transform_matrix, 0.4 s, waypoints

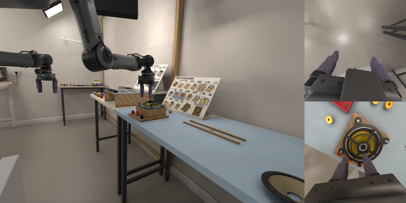R 354 -500 935, 0 0 -100, -22 -98 0, 42. L 428 179 926, 0 0 -100, 0 -100 0, 94. Camera -510 -545 1055, 98 0 -18, 1 -100 4
right matrix: 0.975 -0.222 -0.003 0.354 -0.222 -0.975 0.001 -0.500 -0.003 -0.001 -1.000 0.935; gripper: 0.042
left matrix: 1.000 0.000 0.001 0.428 0.000 -1.000 0.000 0.179 0.001 0.000 -1.000 0.926; gripper: 0.094

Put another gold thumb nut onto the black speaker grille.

right matrix: 0.890 0.455 0.003 0.390 0.455 -0.890 0.002 -0.488 0.003 0.000 -1.000 0.930
left matrix: 1.000 0.000 0.000 0.428 0.000 -1.000 0.000 0.179 0.000 0.000 -1.000 0.926
